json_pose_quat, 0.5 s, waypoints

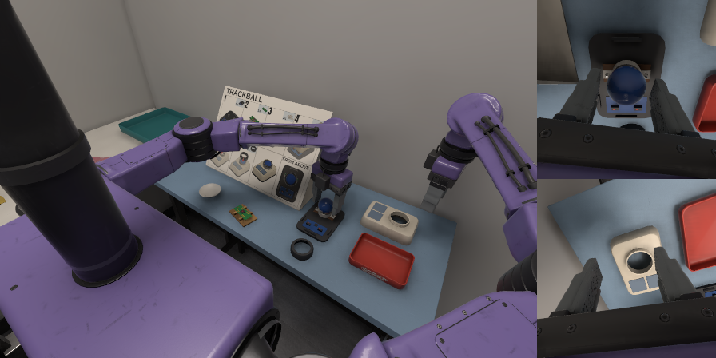R 610 -304 931, 0 0 -100, -98 19 0, 62. L 532 -71 859, 1 1 -100, -23 -97 -1, 59. Base. Camera 15 -242 1348, 65 46 -61, 57 -82 -2
{"right": {"position": [0.610, -0.304, 0.931], "rotation": [0.001, -0.638, 0.770, 0.000], "gripper": 0.062}, "left": {"position": [0.532, -0.071, 0.859], "rotation": [0.003, -0.993, 0.118, -0.003], "gripper": 0.059}, "base": [0.000, 0.000, 0.000]}

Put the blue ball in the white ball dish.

{"right": {"position": [0.610, -0.306, 0.933], "rotation": [0.000, -0.639, 0.769, -0.001]}, "left": {"position": [0.532, -0.071, 0.858], "gripper": 0.040}}
